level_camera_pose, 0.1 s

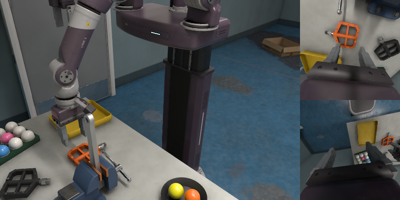R -320 269 1015, 0 100 0, 70 0 -72, 94. L -232 521 656, 1 100 1, -70 1 -71, 58. Base. Camera 614, 1 51 86, 100 -1 0
R420567504500600500570500428094 L442630414501600501430501429058 B500500500

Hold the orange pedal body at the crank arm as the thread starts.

L442632414
